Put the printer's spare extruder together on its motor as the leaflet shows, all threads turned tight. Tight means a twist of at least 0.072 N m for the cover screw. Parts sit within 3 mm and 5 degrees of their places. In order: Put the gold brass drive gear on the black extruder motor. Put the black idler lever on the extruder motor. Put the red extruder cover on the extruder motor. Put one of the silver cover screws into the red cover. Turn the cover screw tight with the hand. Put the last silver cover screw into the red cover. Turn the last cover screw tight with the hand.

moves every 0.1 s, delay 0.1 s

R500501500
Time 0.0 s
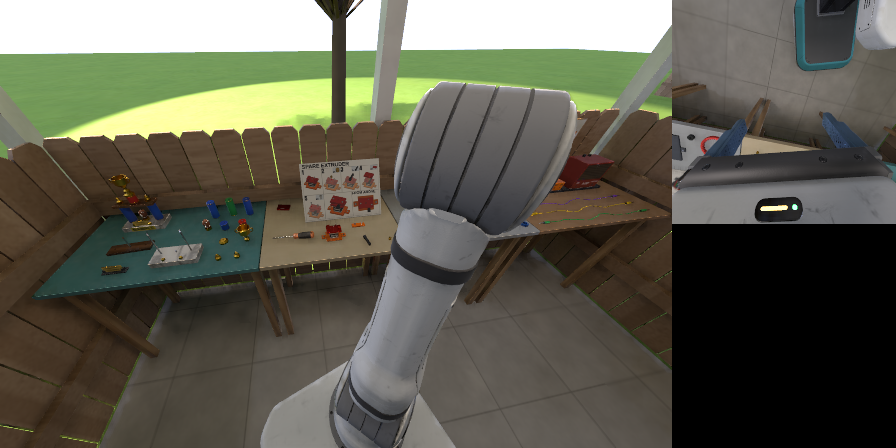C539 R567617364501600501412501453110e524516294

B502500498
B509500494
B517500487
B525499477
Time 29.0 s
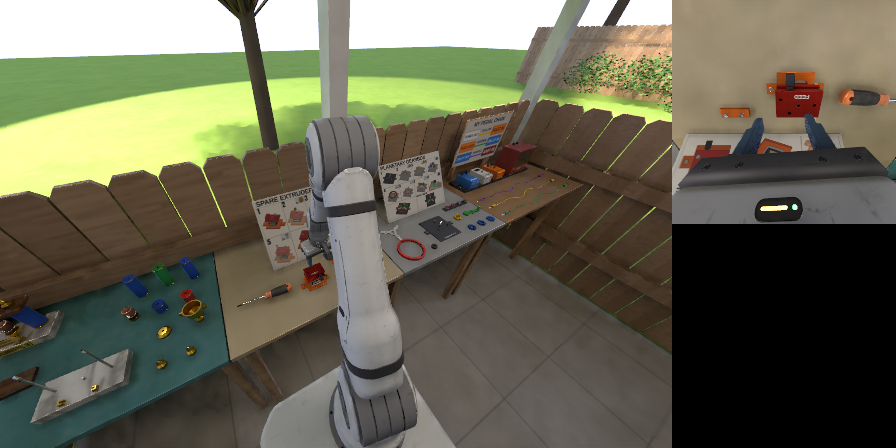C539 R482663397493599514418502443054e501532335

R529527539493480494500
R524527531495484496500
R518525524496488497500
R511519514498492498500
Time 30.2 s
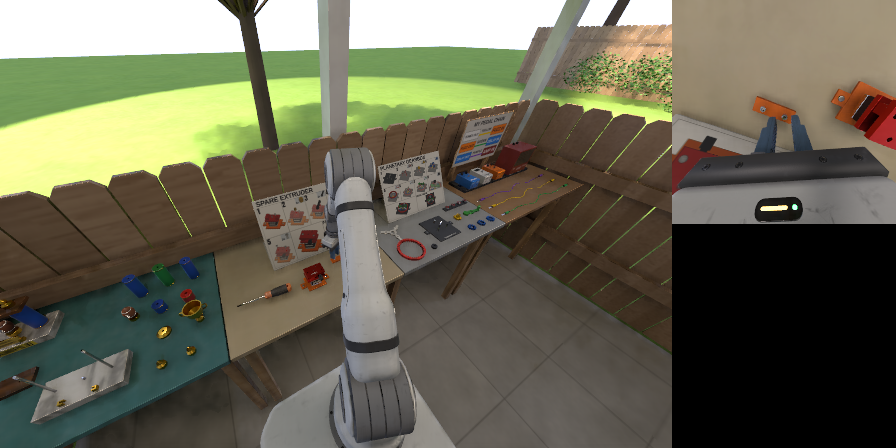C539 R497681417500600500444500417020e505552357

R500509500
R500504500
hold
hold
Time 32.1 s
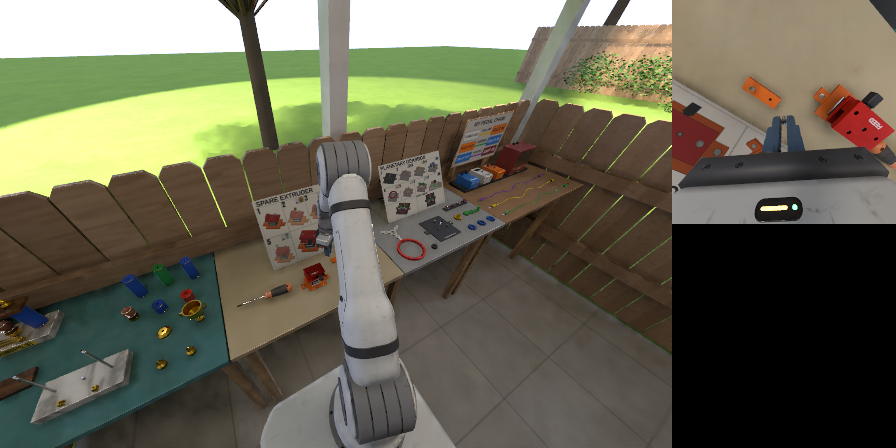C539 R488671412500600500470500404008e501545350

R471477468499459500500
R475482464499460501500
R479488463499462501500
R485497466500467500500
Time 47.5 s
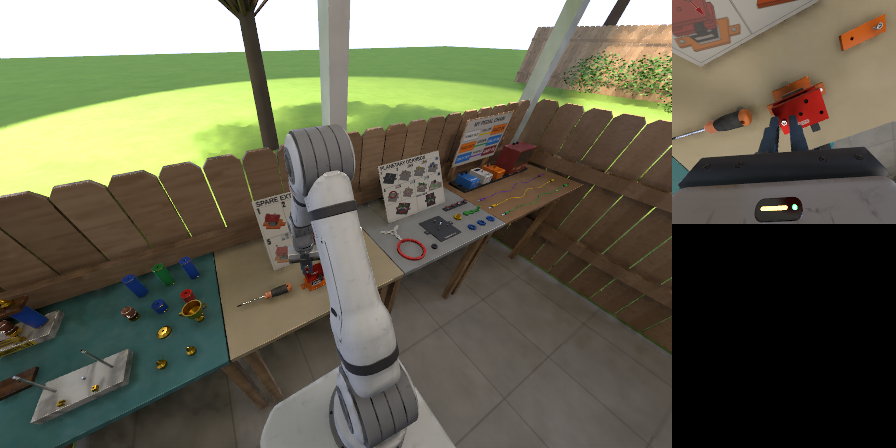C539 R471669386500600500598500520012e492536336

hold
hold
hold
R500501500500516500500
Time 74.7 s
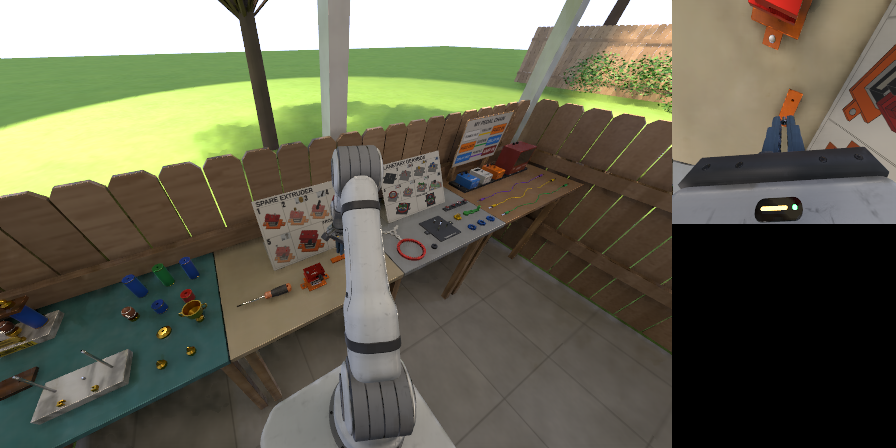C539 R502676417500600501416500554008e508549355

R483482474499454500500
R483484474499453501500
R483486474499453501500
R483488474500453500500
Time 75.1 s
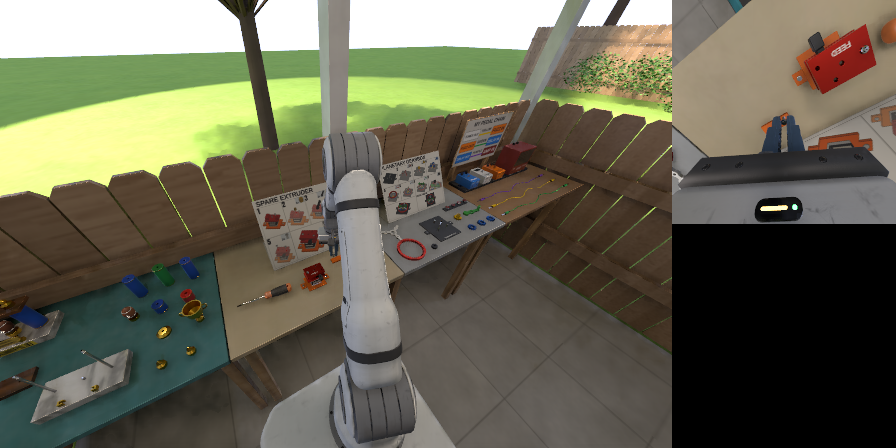C539 R495667406500600500401500488008e505540345

R483490475500454500500
R484492476500456500500
R486496480499462501500
R489500484499469501500
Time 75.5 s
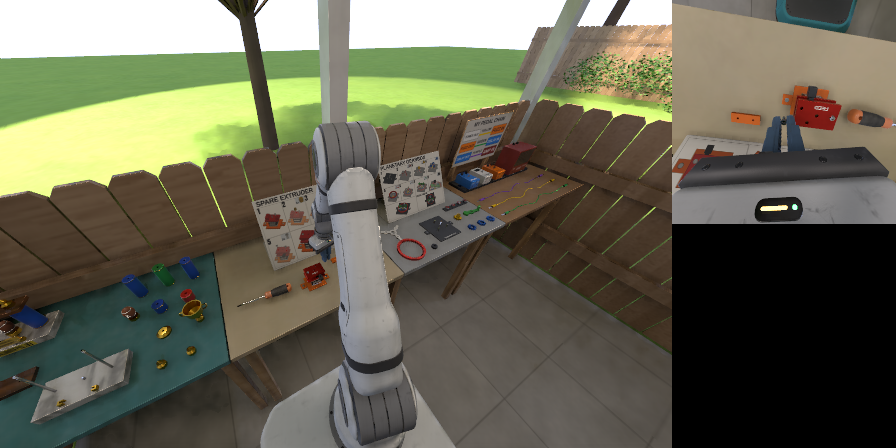C539 R489663397500600501425501434008e502534337

R493505489500479500500
R496507493500489500500
R498506497500496500500
R500503500500499500500
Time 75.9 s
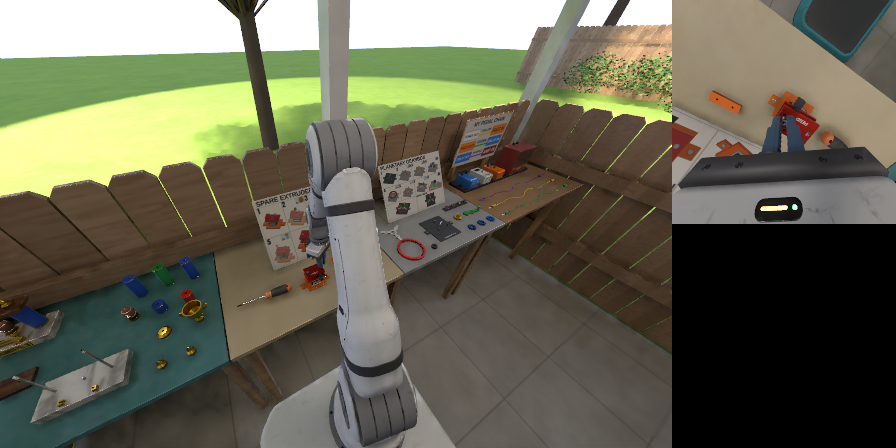C539 R485663390500600500458500409008e500533335

hold
hold
R500504500
R500507501
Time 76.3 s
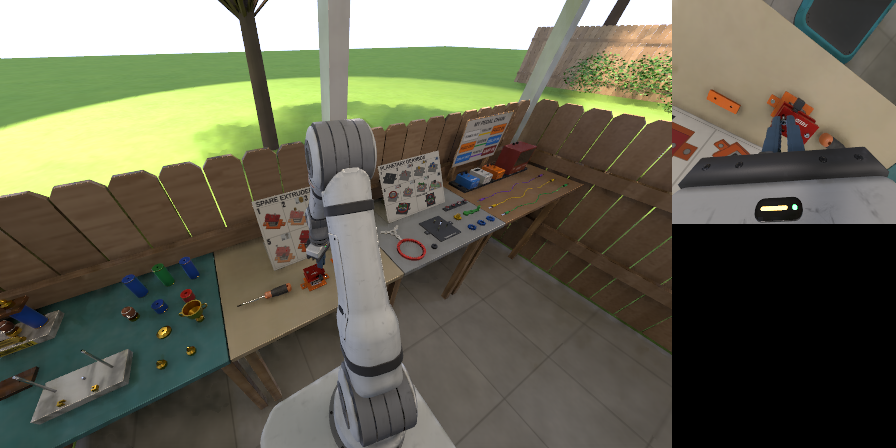C539 R485664390500600500458500409008e500533335

R500507501
R500506500
hold
hold
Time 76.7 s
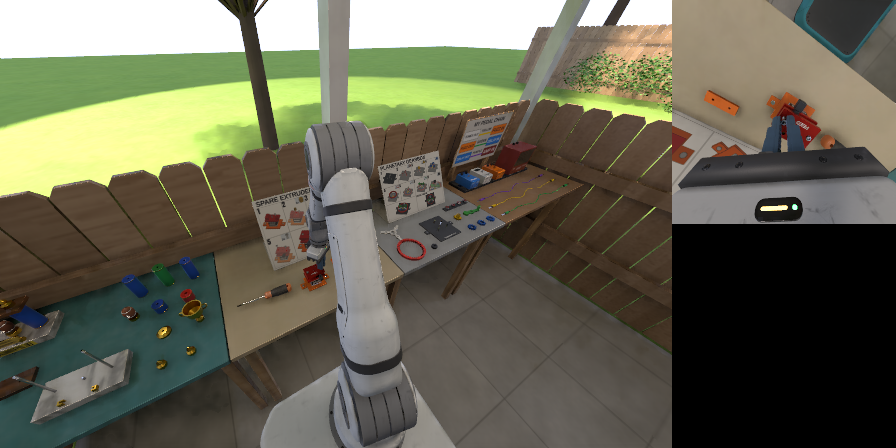C539 R485666390500600500458500409008e499534337

hold
R500504500
R500506500
R500506500
R500505500
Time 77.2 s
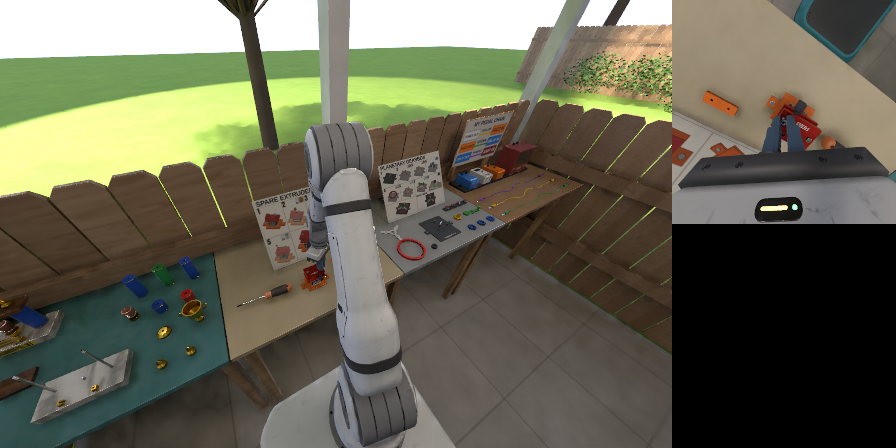C539 R484667390500600500458500409008e499535338

hold
R500503501
hold
hold
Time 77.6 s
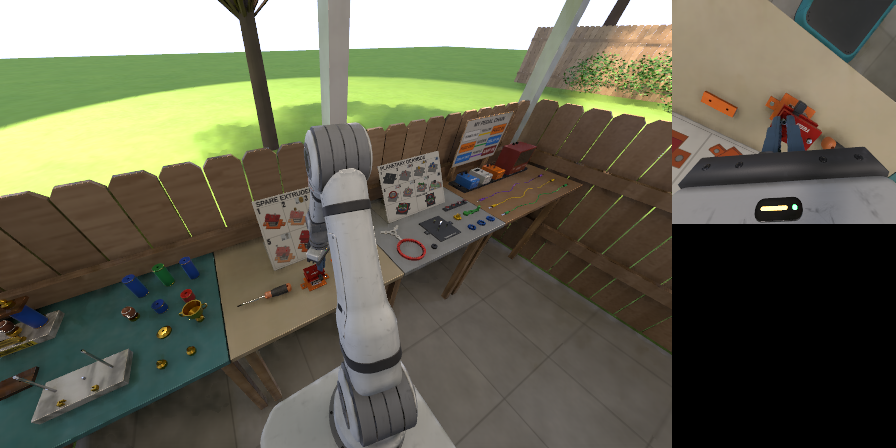C539 R484668390500600500458500409007e499535338

R500503500500514500500
R500503500500530500500
R500503500500544500500
R500503500500552499500
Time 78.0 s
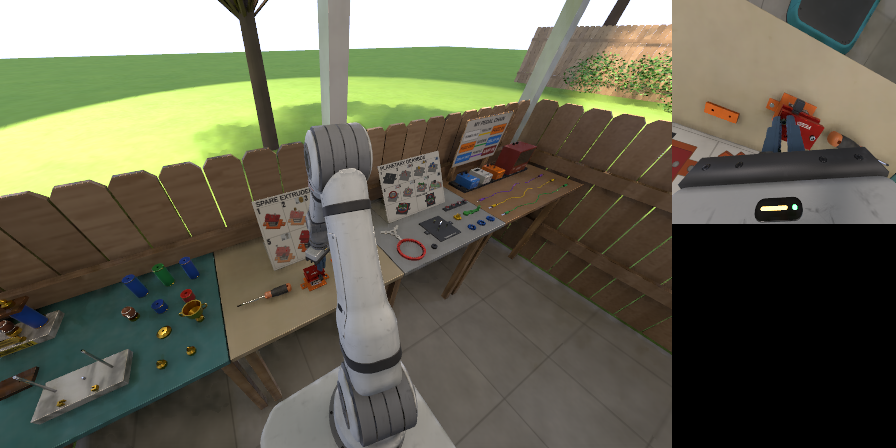C539 R484668390500600500440500420007e499535338

R500503500500556499500
R500502500500556500500
R500502500500556500500
R500502500500557500500
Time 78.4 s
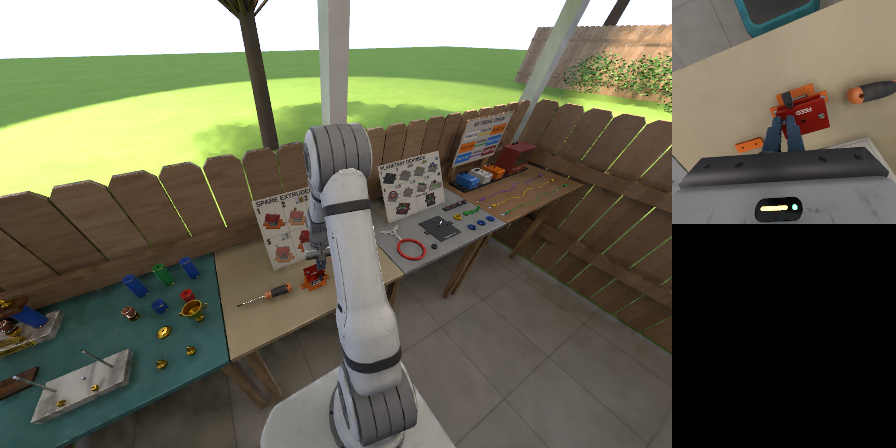C539 R484668390500600500403500476007e499535338

R500502500500557499500
R500502500500556499500
R499502500500556500500
R499502500501556500500
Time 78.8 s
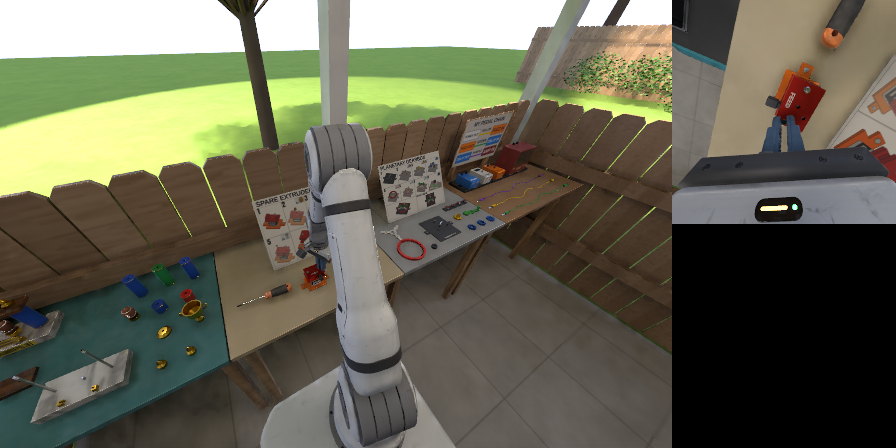C539 R484668390500600500417500556007e499535338

R499502500501556499500
R499502500500556500500
R499502500500556500500
R499502500500556500500
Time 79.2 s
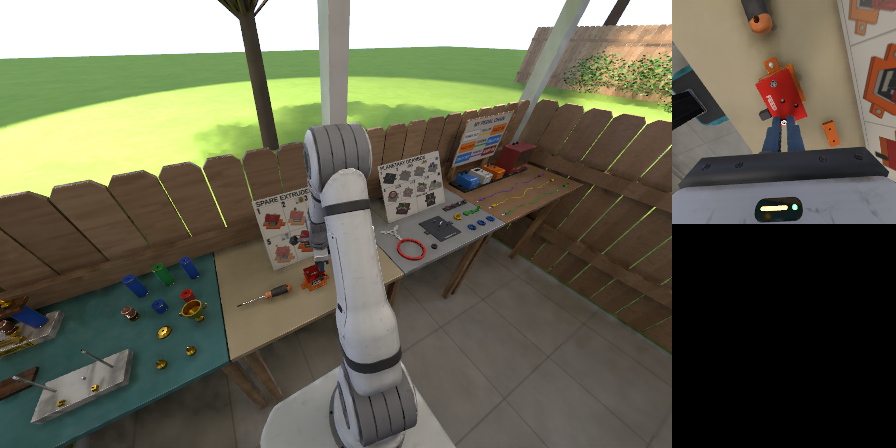C539 R484668390500600500495500600007e499535338

R499501500500556500500
R499501500501555500500
R499501500501548499500
R499501500500538500510
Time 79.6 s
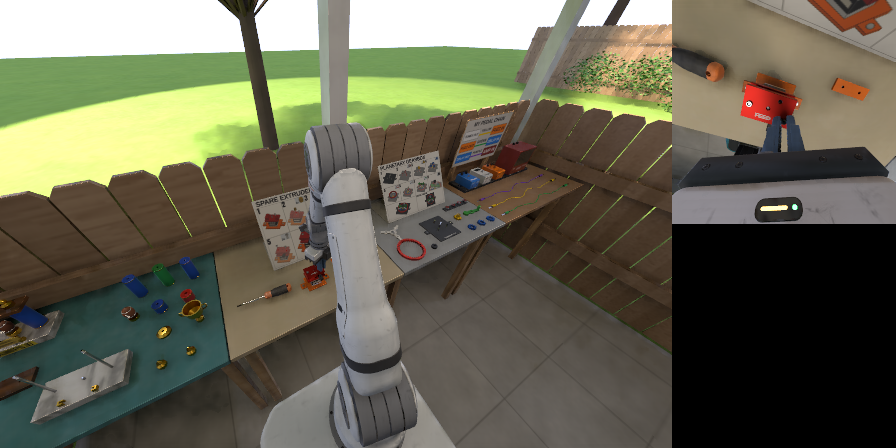C539 R484668390500600500570500572007e499535338

R499501500500522500506
R499501500500508500500
hold
hold
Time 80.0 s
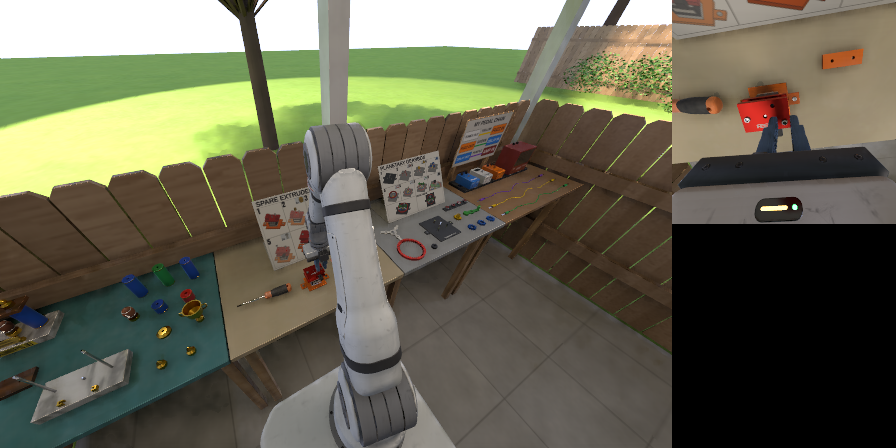C539 R484668390500600500591500542017e499535338

hold
hold
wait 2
R500501500500484500500
R500501500500467500500
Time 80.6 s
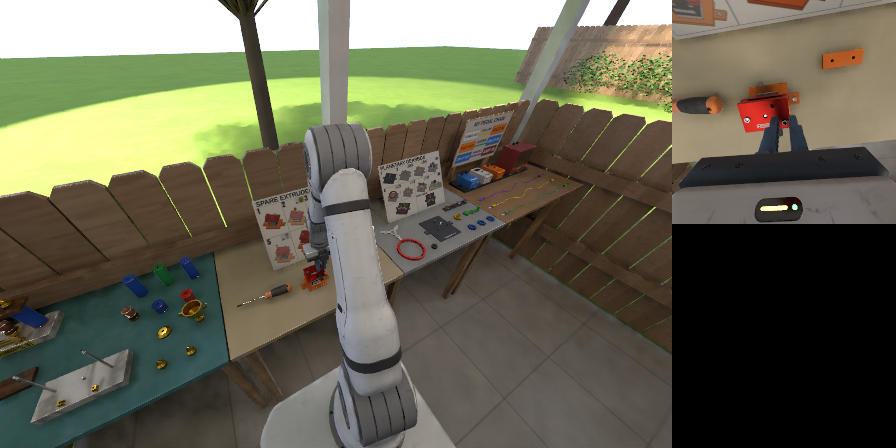C539 R484668390500600500591500542013e499535338

R500501500500453501500
R500501500500445501500
R501501500500441500500
R500501499500439500500
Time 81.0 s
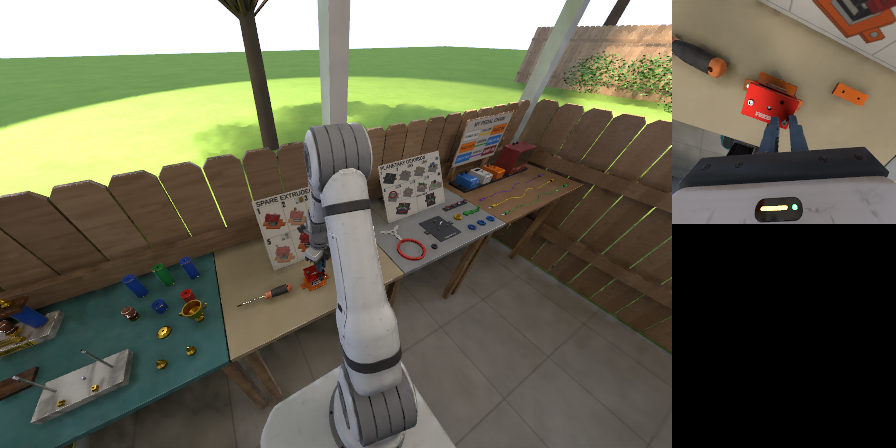C539 R484668390500600500548500588013e499535338

R500501499499439501500
R500501500499440501500
R500502501500440500500
R500501500500439500500
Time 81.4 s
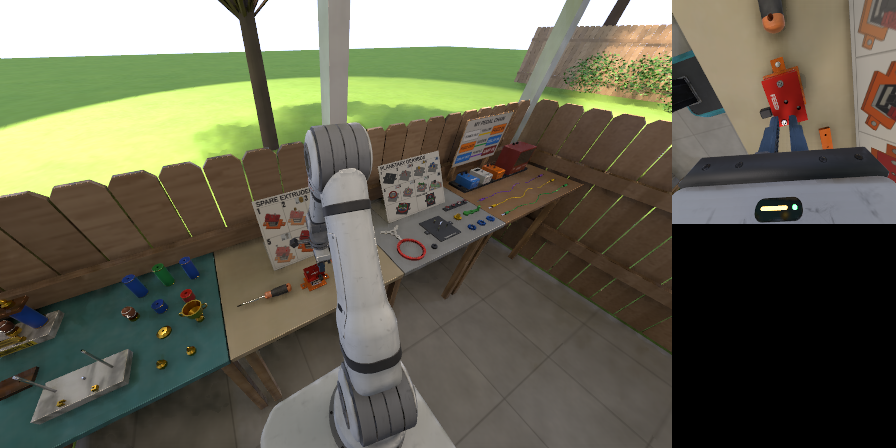C539 R484668390500600500461500592013e499535338

R500501499500439501500
R501501500500440501500
R501501500500440500500
R500501500500440500500
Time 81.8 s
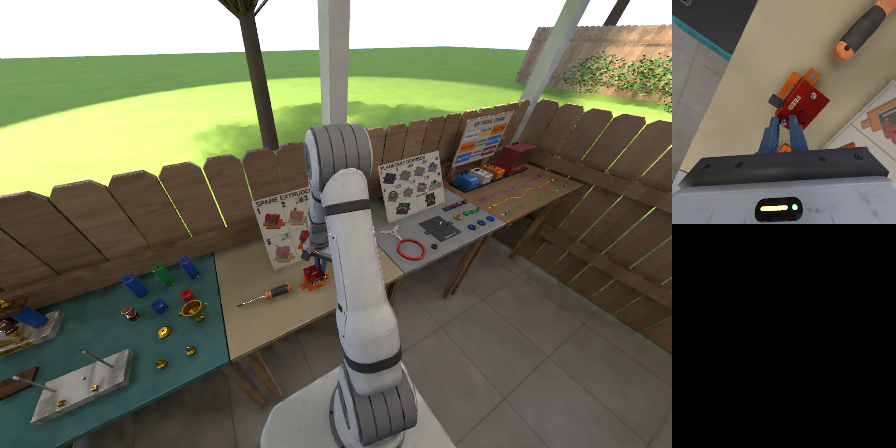C539 R484668390500600500404500527013e499535338

R500501500500440500500
R500501500499439500500
R500501500499439500500
R500501500500440501500
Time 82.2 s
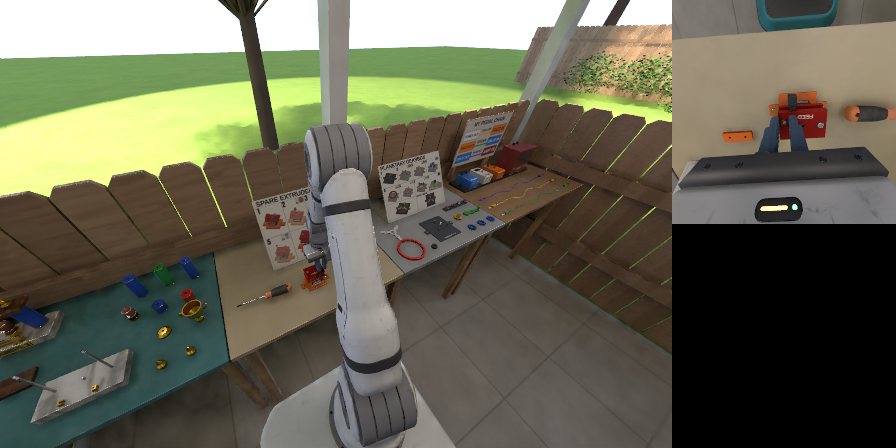C539 R484668390500600500419500441013e499535338

R500501500500440501500
R500501500500440501500
R500501500500439500500
R500501500500439500500
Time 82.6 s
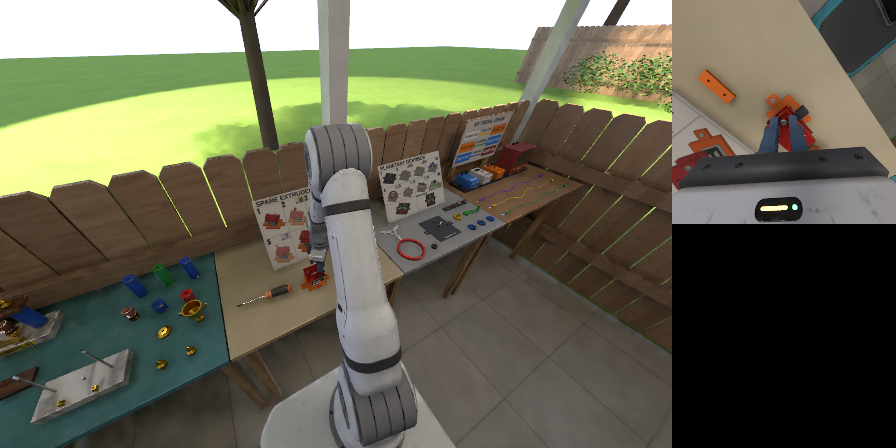C539 R484668390500600500495500400013e499535338

R500501500500440501500
R500501500500440501500
R500501500500440500500
R500501500500441500500
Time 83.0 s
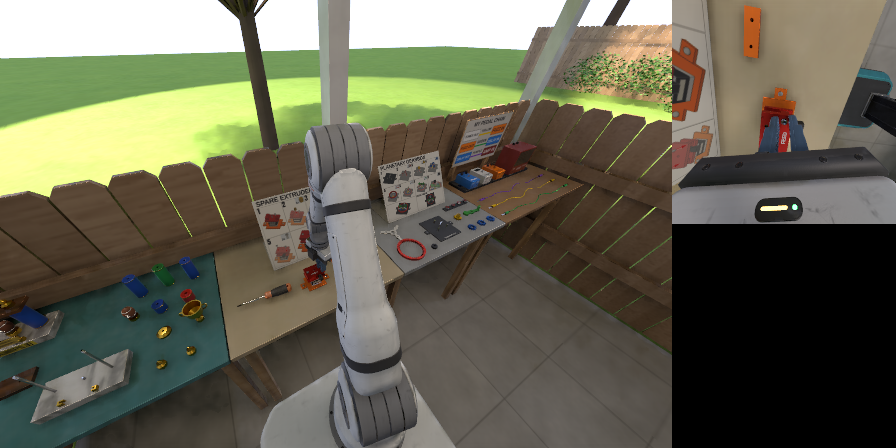C539 R484668390500600500575500434013e499535338

R500501500500448501500
R500501500500459501486
R500501499500477500500
R500501499500492500500
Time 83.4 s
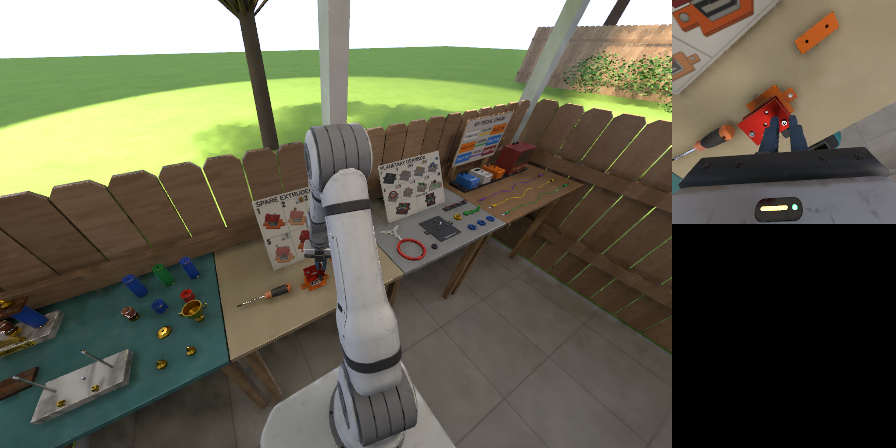C539 R484668390500600500600500497013e499535338

hold
hold
hold
R500501500500516500500
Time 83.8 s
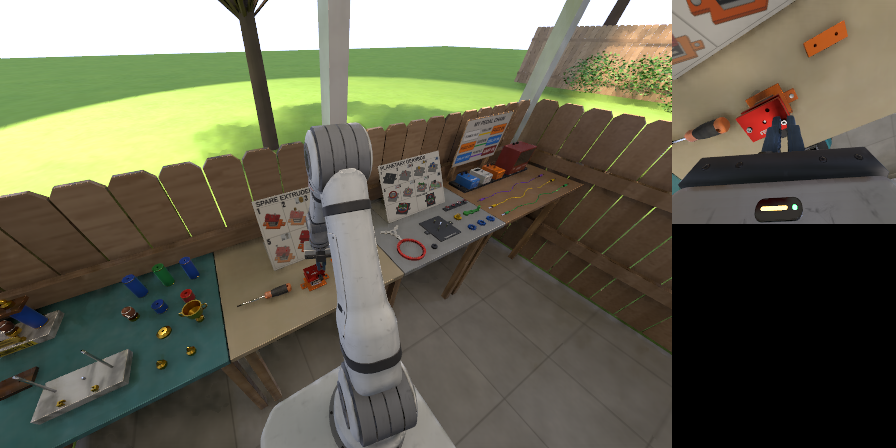C539 R484668390500600500599500510008e499535338

R500501500500533500500
R500501500500547500500
R500501500500556499500
R500501500500559499500
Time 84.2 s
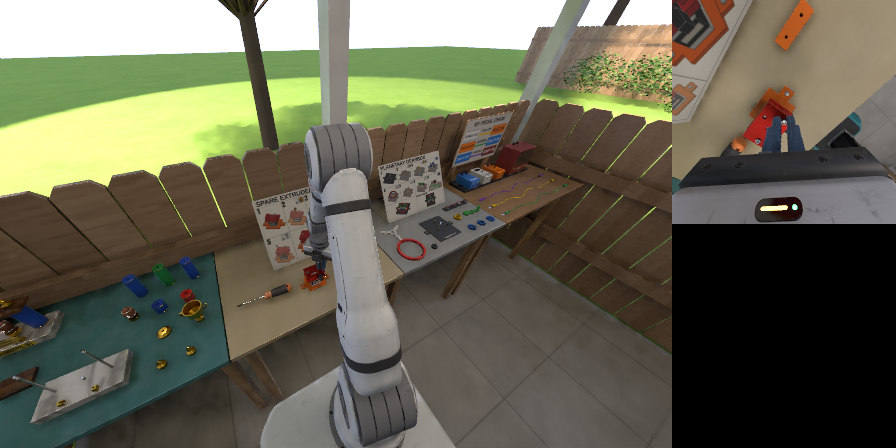C539 R484668390500600500591500458008e499535338

R500501500500560499500
R500501500500561500500
R500501500500560500500
R500501500500560499500
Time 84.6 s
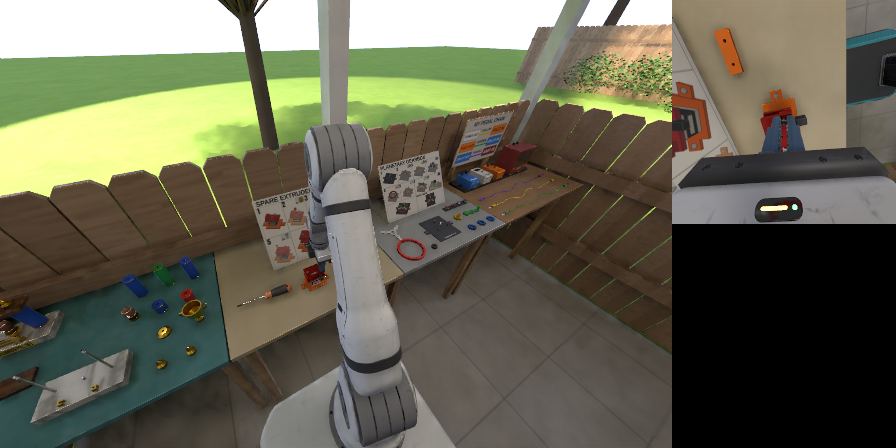C539 R484668390500600500525500403008e499535338

R500501500500560499500
R500501500500561499500
R500501500500561500500
R500501499500560500500
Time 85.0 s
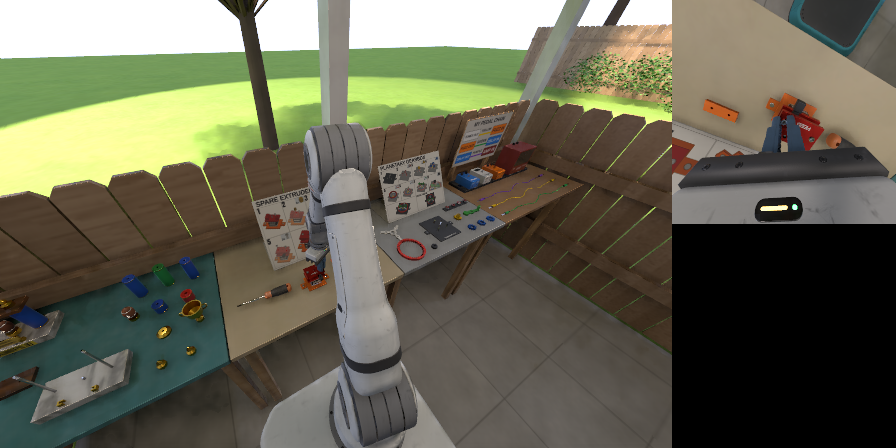C539 R484668390500600500440500420008e499535338

R500501499500560500500
R500501499500561499500
R500501499500561499500
R500501499500560500500
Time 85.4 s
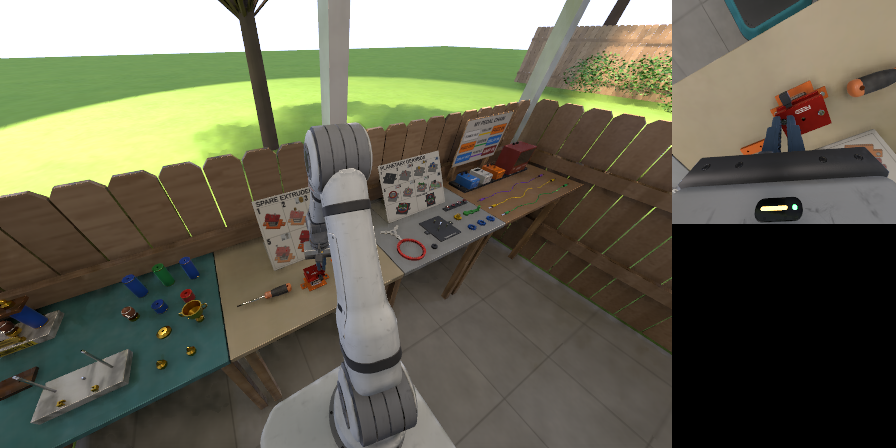C539 R484668390500600500400500497008e499535338

R500501499500560500500
R500501499500560500500
R499501500500560500500
R499501500500561499500
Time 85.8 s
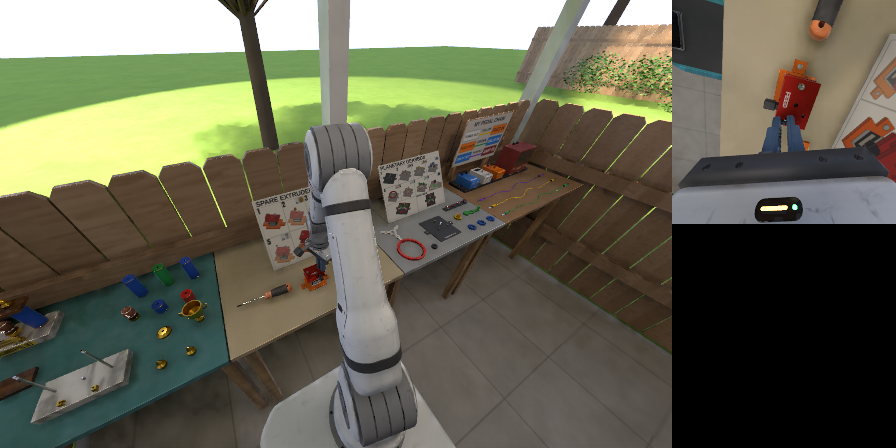C539 R484668390500600500435500576008e499535338

R499501500500561499500
R499501500500560500500
R499501500500560500500
R499501500501560500500
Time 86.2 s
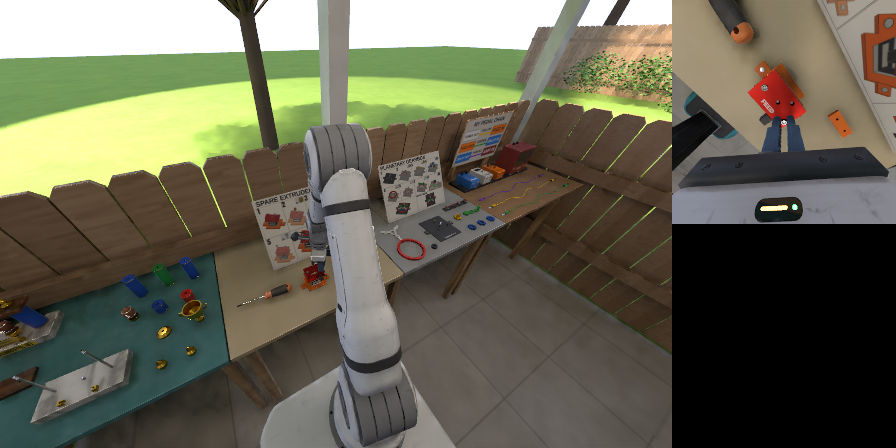C539 R484668390500600500519500598008e499535338

R500501500501559500500
R500501500500552500500
R500501500500541500510
R500501500500523499506
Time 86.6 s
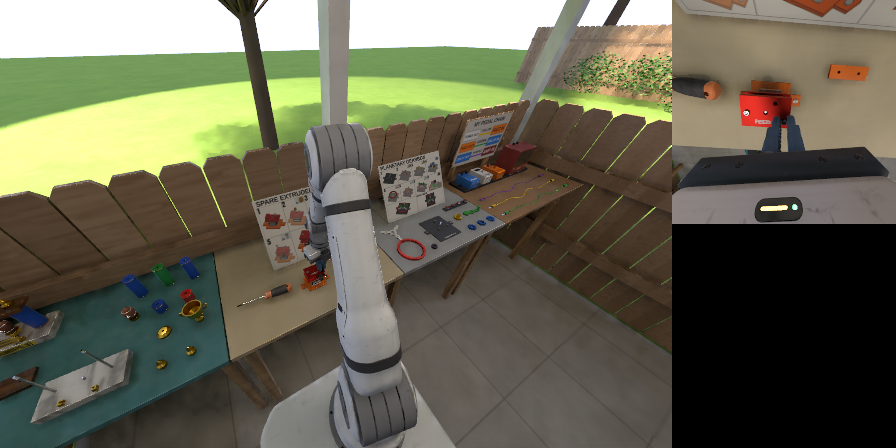C539 R484668390500600500584500554008e499535338

R500501500500508500500
R500501500500501500500
R500501500
hold
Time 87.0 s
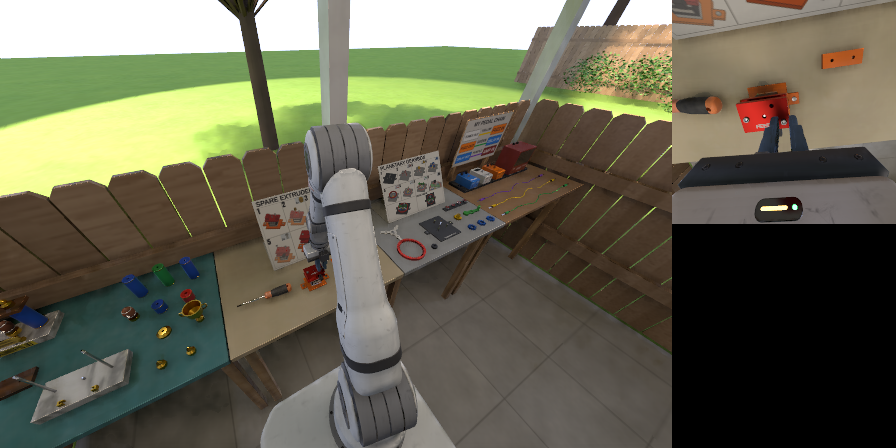C539 R484668390500600500591500542014e499535338

hold
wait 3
R500501500500484500500
R500501500500467500500
R500501500500453501500
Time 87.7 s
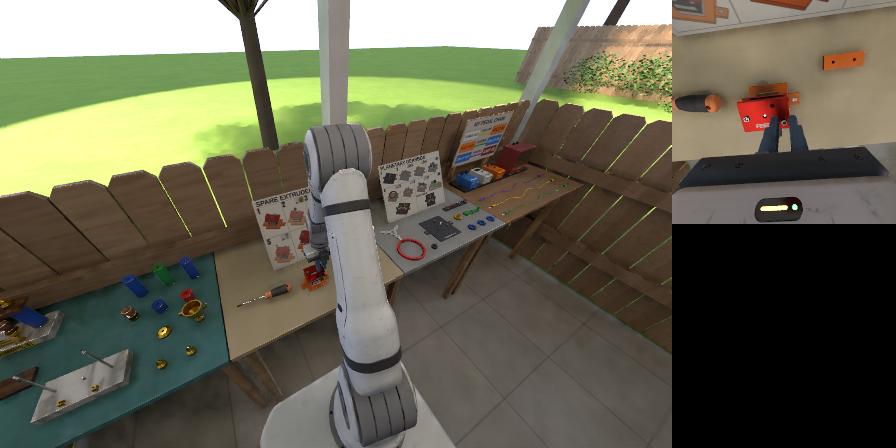C539 R484669390500600500586500550014e499535338

R500501500500445501500
R500501500500441500500
R500501499500439500500
R500501499500439501500
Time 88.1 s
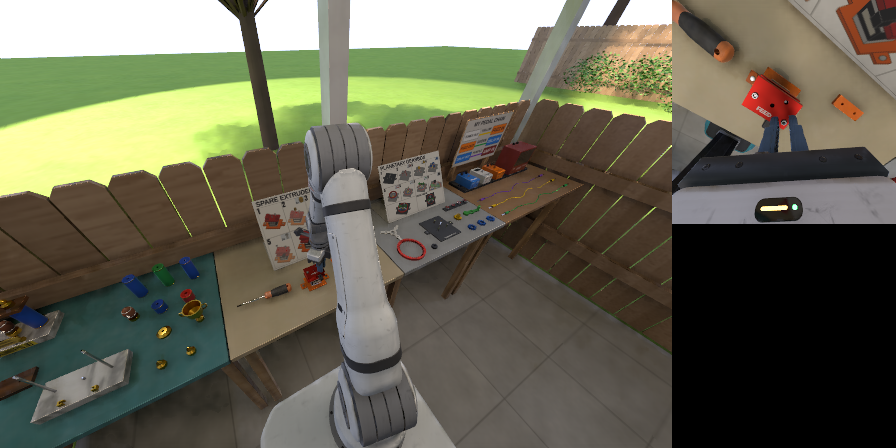C539 R484669390500600500527500596014e499535338

R501501500499440501500
R500501500500440500500
R500501500500439500500
R500501500500439500500
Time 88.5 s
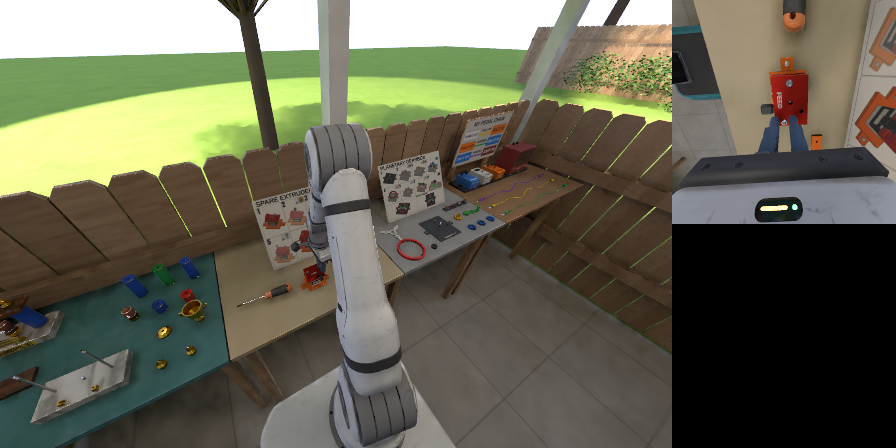C539 R484669390500600500441500581014e499535338

R500501500500440501500
R500501500499440501500
R500501500500440500500
R500501500500440500500
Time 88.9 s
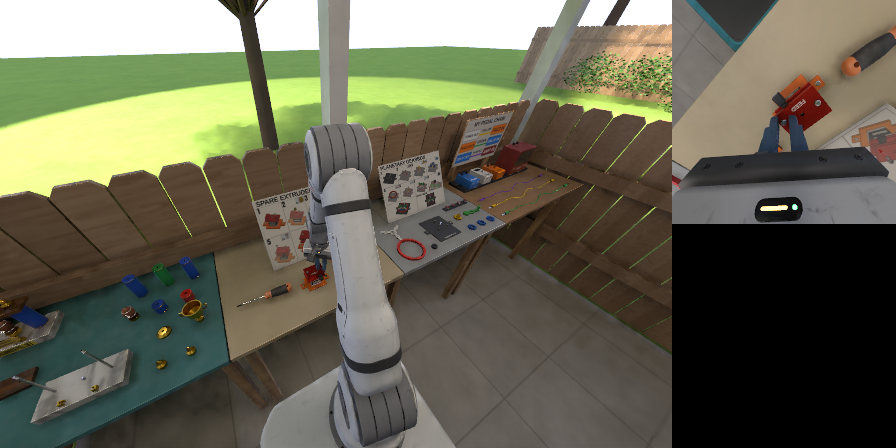C539 R484668390500600500400500505014e499535338

R500501500500439500500
R500501500500439500500
R500501500500440501500
R500501500500440501500
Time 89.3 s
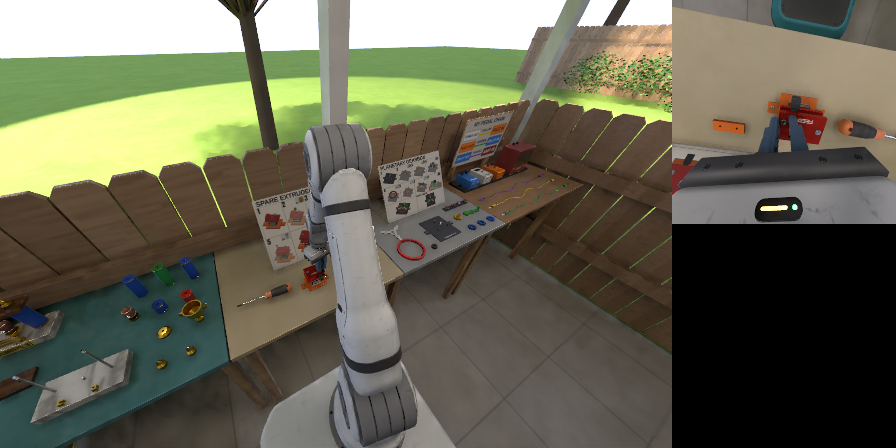C539 R484669390500600500434500425014e499535338

R501501500500440500500
R500501500500439500500
R500501500500439500500
R500501500500440500500
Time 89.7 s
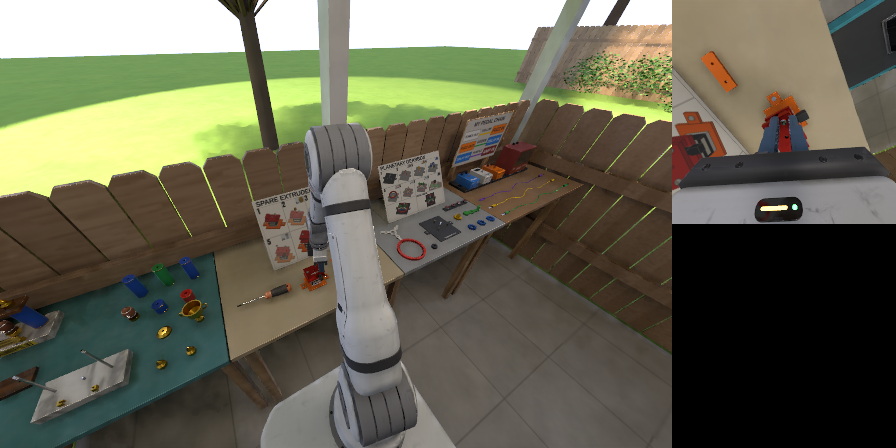C539 R484669390500600500518500402014e499535338

R500501500500440501500
R500501500500440501500
R500501500500441500500
R500501499500448500500
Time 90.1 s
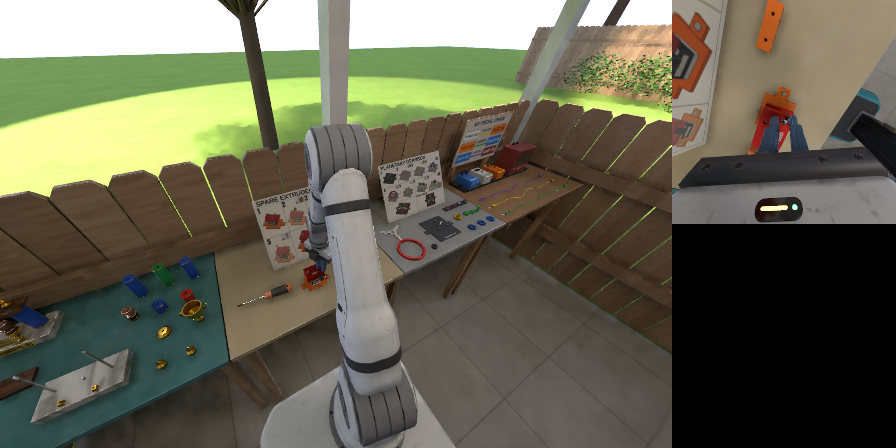C539 R484669390500600500588500452014e499535338

R500501500500459500486
R501501500500477500500
R500501500500492500500
hold
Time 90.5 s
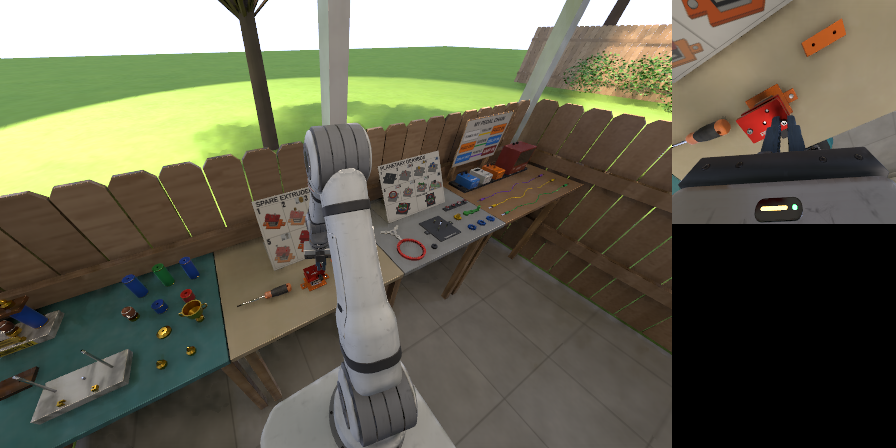C539 R484669390500600500600500510008e499535338

hold
hold
R500501500500516500500
R500501500500533500500
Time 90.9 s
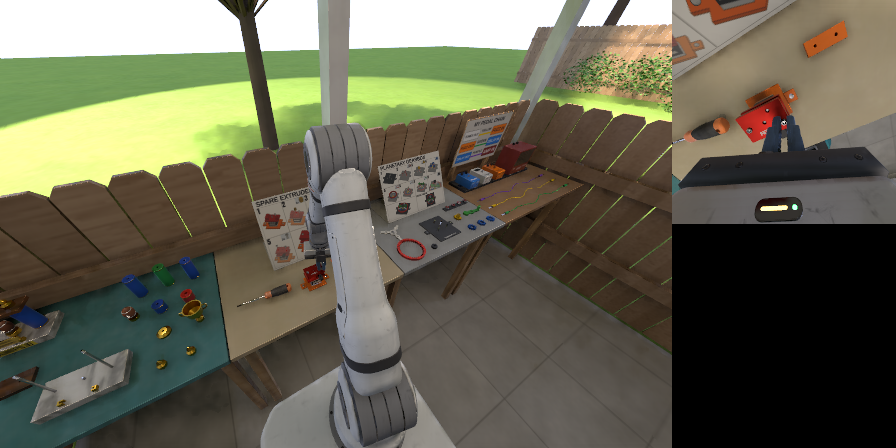C539 R484669390500600500599500511007e499535338

R500501500500547500500
R500501500500556500500
R500501500500560500500
R500501500500560499500
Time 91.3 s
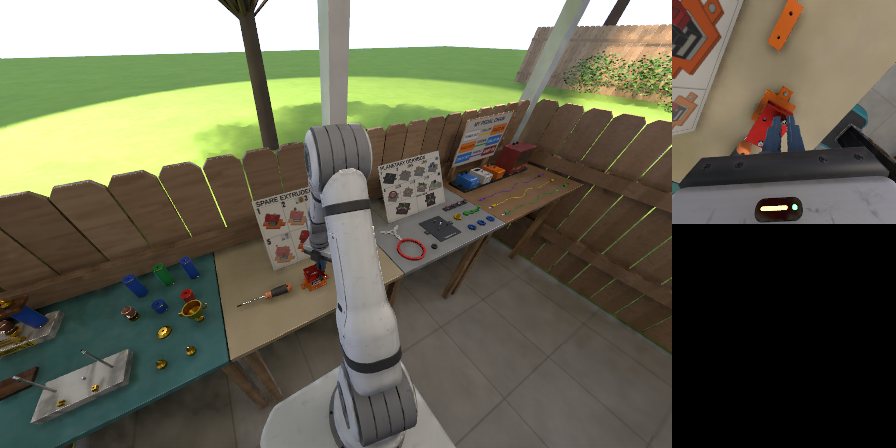C539 R484669390500600500591500459007e499535338

R500501500500560499500
R500501500500560499500
R500501500500560500500
R500501500500561500500
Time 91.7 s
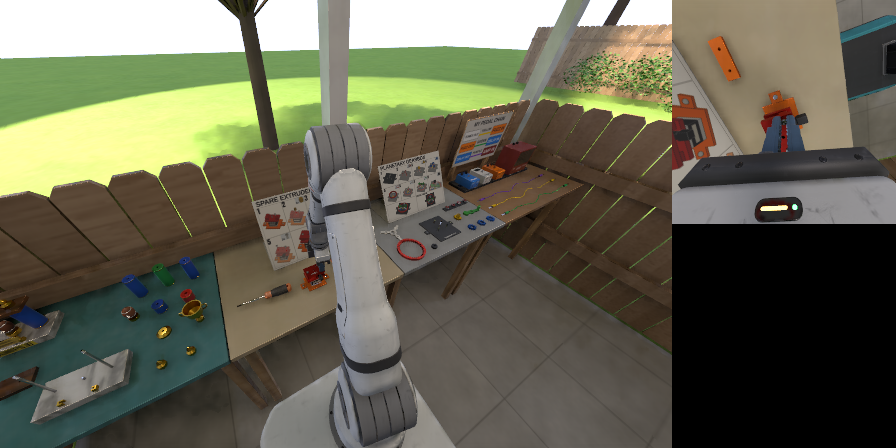C539 R484669390500600500514500401007e499535338

R500501500500561499500
R500501500500560499500
R500501500500560500500
R500501500500561500500
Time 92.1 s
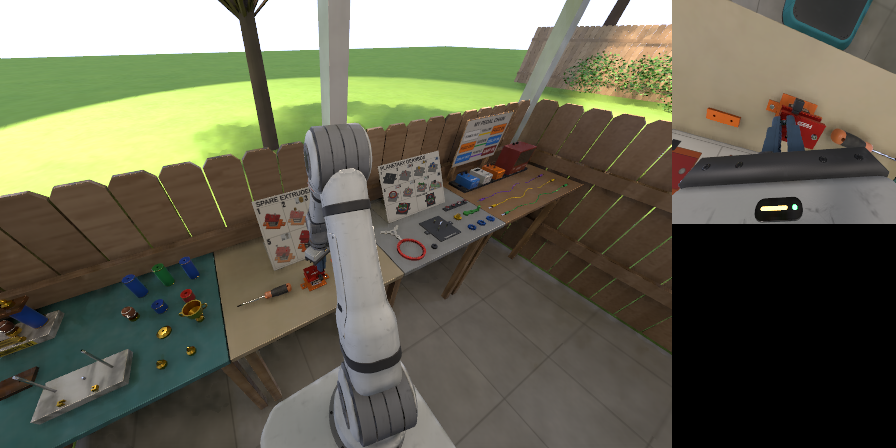C539 R485669390500600500431500427007e499535338

R500501500500561499500
R500501500500560499500
R500501500501560499500
R500501500501560500500
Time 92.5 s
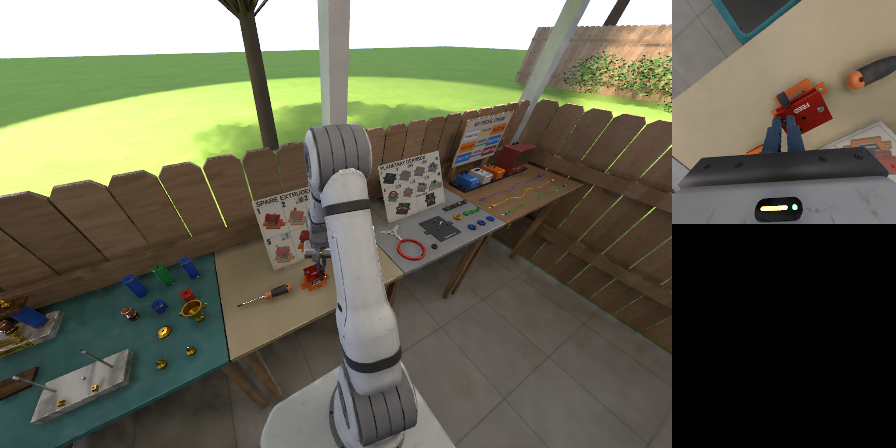C539 R484669390500600500400500508007e499535338

R500501500500560500500
R500501500500561500500
R500501500500561499500
R500501500500560499500
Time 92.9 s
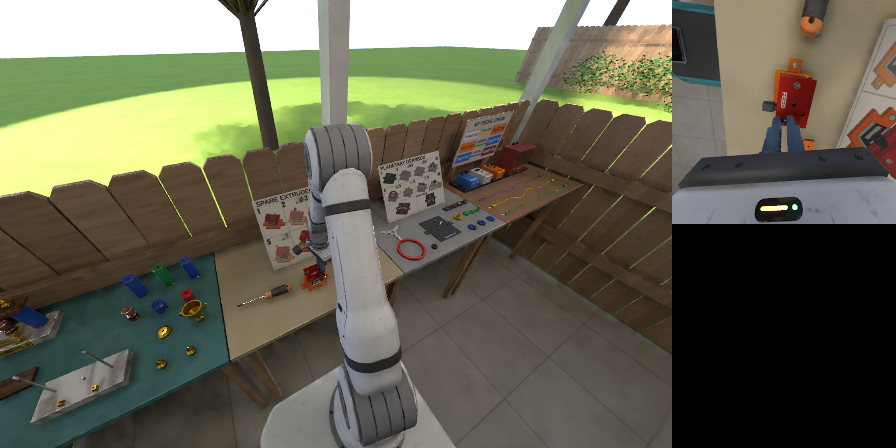C539 R484669390500600500444500583007e499535338

R500501500500560500500
R500501500500561500500
R500501500500561499500
R500501500500559499500
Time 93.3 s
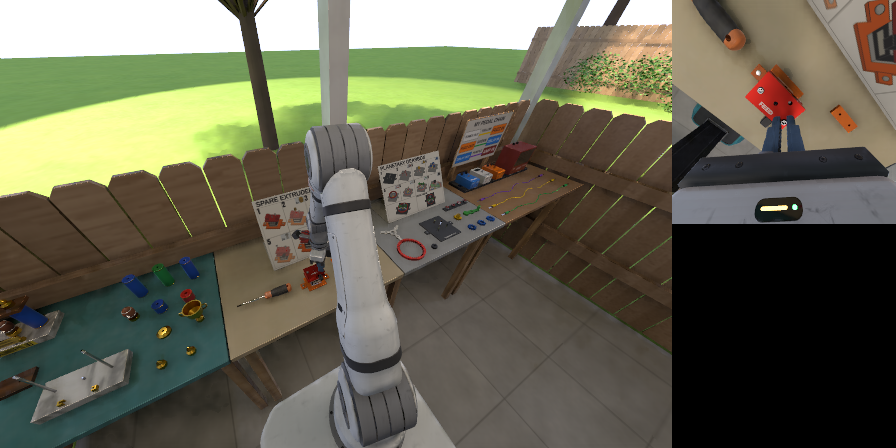C539 R484669390499600500530500595007e499535338

R500501500500551499500
R500501500501541499510
R500501500501523500506
R500501500500508500500
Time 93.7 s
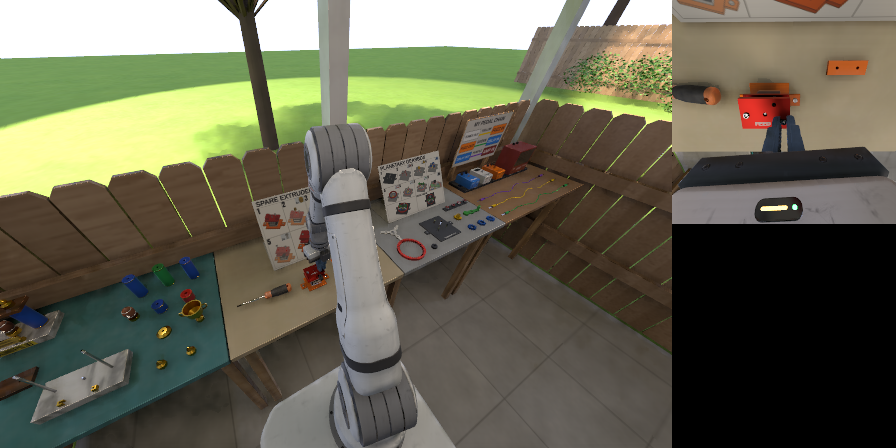C539 R484669390500600500587500549007e499535338

hold
hold
hold
R500501499500484500500
